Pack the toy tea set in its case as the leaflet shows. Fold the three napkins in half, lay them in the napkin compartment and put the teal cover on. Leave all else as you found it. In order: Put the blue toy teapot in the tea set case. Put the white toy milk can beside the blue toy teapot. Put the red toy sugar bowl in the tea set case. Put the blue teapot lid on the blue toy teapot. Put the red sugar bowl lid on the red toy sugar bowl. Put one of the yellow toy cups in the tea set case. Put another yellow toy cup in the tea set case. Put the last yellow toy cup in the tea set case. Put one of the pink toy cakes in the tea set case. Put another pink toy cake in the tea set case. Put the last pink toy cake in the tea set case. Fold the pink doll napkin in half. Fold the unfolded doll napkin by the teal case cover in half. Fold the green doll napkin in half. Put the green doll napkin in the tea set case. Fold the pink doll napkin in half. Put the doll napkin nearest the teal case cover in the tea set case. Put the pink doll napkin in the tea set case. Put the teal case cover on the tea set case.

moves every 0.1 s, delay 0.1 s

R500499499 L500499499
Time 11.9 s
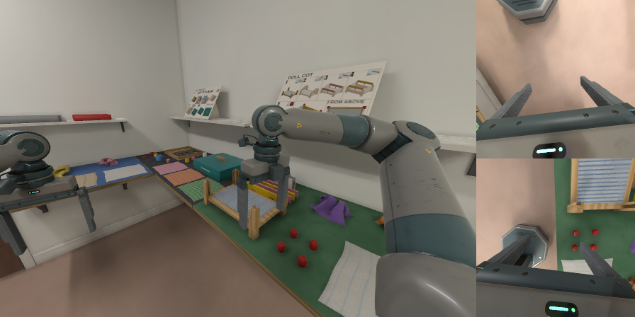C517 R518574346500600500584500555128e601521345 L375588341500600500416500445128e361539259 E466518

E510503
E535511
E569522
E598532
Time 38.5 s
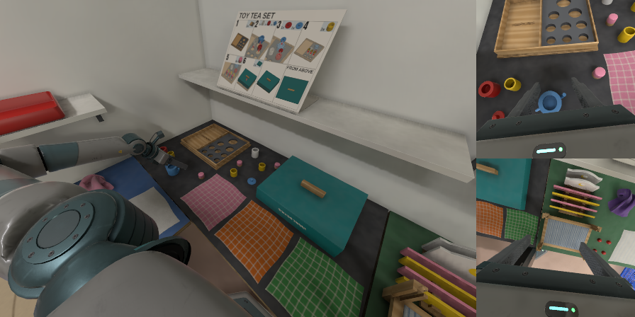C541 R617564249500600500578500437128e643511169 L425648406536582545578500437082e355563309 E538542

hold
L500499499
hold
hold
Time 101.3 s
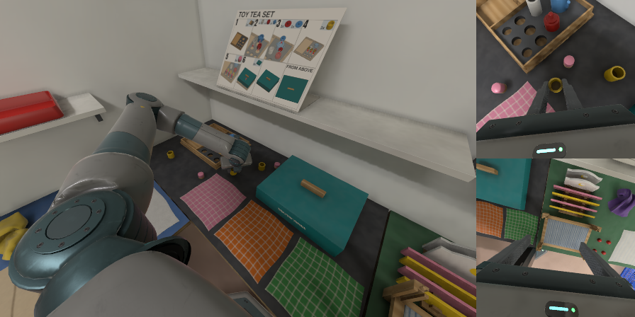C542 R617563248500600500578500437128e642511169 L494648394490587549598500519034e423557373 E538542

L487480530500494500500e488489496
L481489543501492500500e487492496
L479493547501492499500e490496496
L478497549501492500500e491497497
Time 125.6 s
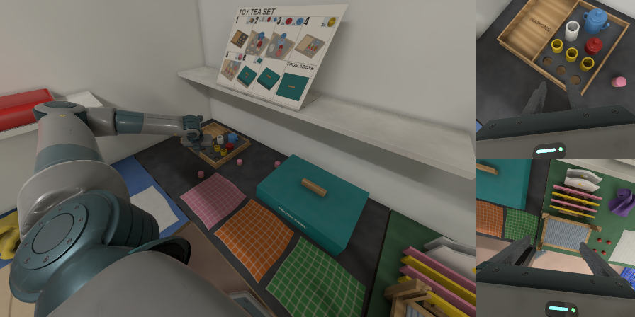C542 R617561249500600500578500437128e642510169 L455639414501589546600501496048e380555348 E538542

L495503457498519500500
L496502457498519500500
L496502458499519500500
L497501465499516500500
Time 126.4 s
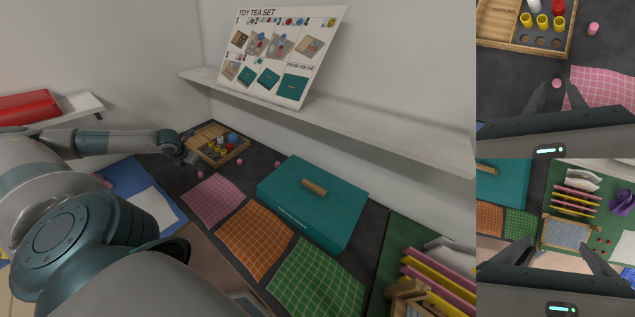C541 R617561249500600500578500437128e642510169 L452641388518590539590500457048e364561328 E538542

hold
hold
L501504500
L502509502500500500496
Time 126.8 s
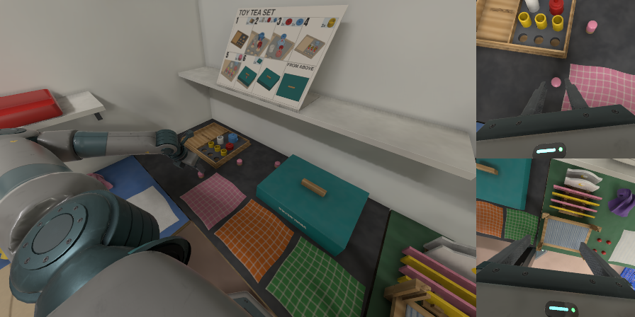C541 R617561249500600500578500437128e642510169 L452641388519590538590500456048e364561328 E538542

L502517504
L503522506
L503522505
L503516504500500500500
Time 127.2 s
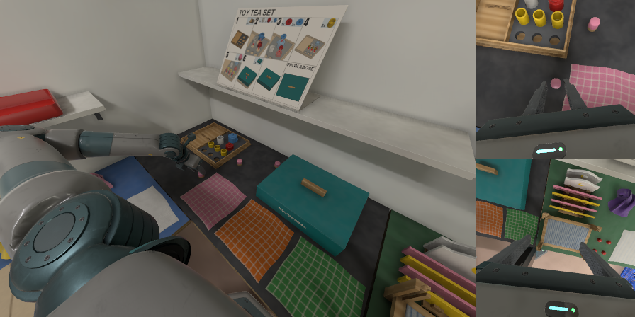C541 R617561249500600500578500437128e642510169 L453647389518591538590500456044e366560331 E538542

L501509501
hold
hold
hold
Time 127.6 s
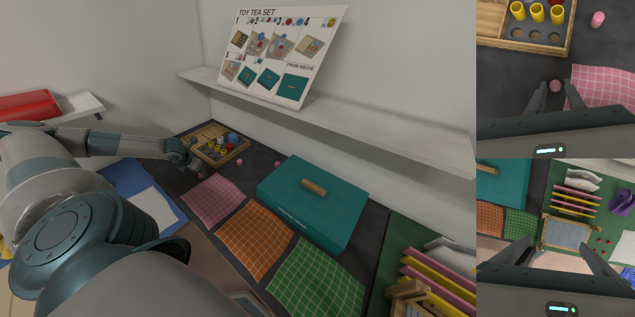C541 R617561249500600500578500437128e642510169 L454651390518591538590500456044e368560334 E538542

hold
L499498500500500500490
hold
hold
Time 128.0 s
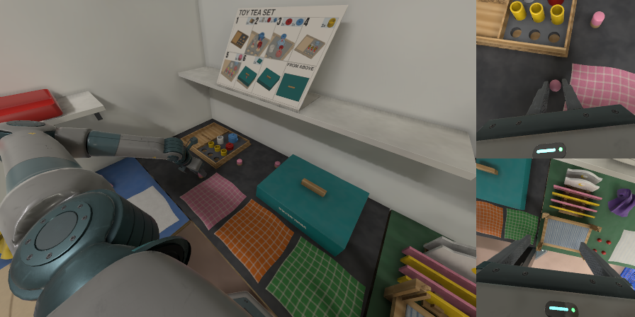C541 R617561249500600500578500437128e642510169 L454651390518591538590500456034e368560334 E538542

L500499499
L500499499500500500495
hold
L500499499500500500496
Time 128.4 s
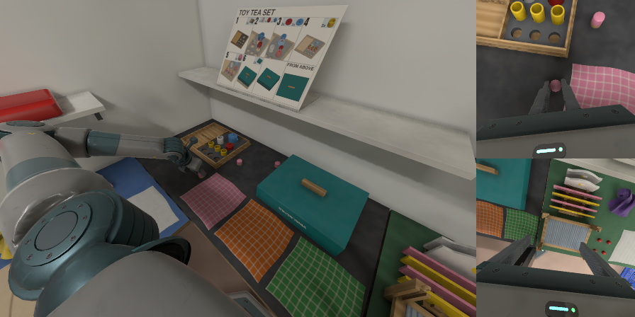C541 R617561249500600500578500437128e642510169 L454651390518591538590500456028e368560334 E538542

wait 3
L500493499
L500485499
L500475500
L500469503500501500500
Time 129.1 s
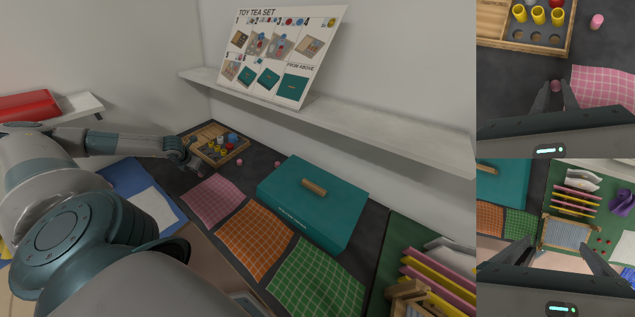C541 R617561249500600500578500437128e642510169 L454648390518591538590500456028e367560333 E538542

L497475518500503500500
L495484536500506500500
L494491548500509500500
L494494552501509500500
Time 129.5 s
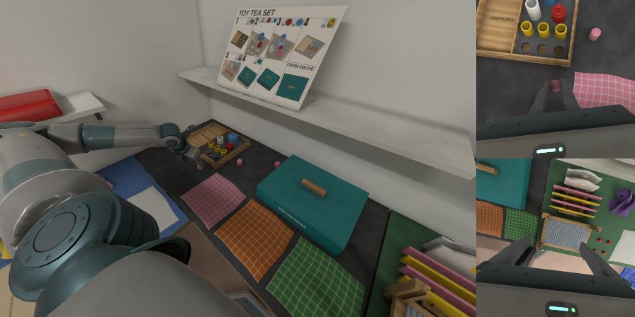C541 R617561249500600500578500437128e642510169 L453640399520591536588500452028e367559333 E538542

L495495552501509500500
L496497552501509500500
L498498552501509500500
L499500552501508500500
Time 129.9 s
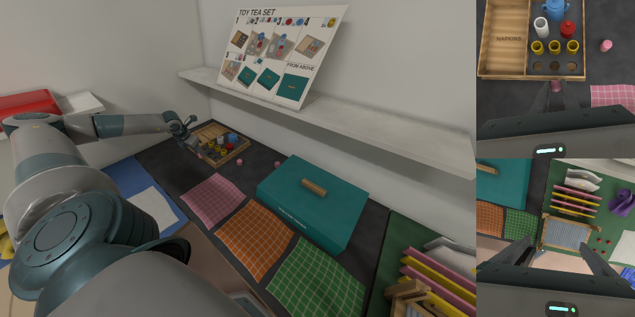C541 R617561249500600500578500437128e642510169 L451639418525591534581499442028e372557339 E538542

L499502550501508500500
L499503546501507500500
L499507531
L499510515
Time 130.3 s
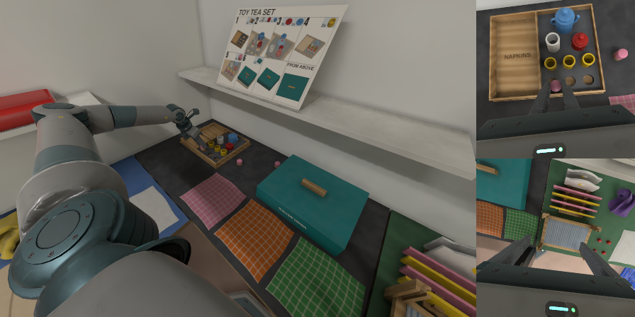C542 R617561249500600500578500437128e642510169 L451641435528591531575499434028e381555349 E538542

L499508503
L499504499
hold
L500499499
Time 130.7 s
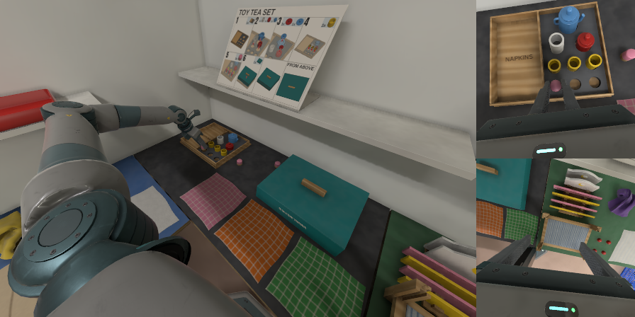C542 R617561249500600500578500437128e642510169 L451644438528591532575500434028e384555352 E538542

hold
hold
L500499499500501500500
L500500499
L500503499
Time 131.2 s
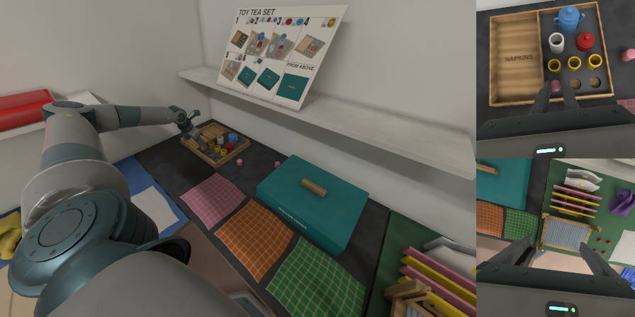C542 R617561249500600500578500437128e642510169 L451644438528591531575500434028e384555352 E538542

L500505499
L500507499
L500508498
L500507498
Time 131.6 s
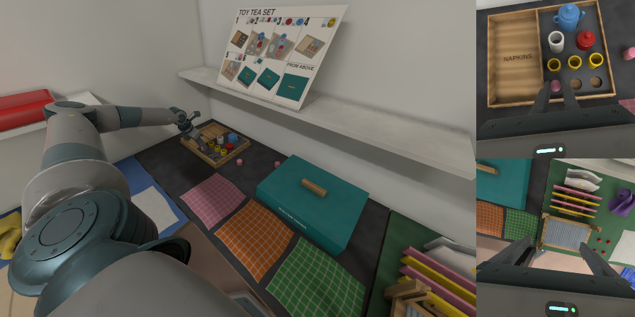C542 R617561249500600500578500437128e642510169 L451646438528591531574500433028e385555352 E538542

L500505499
hold
hold
hold
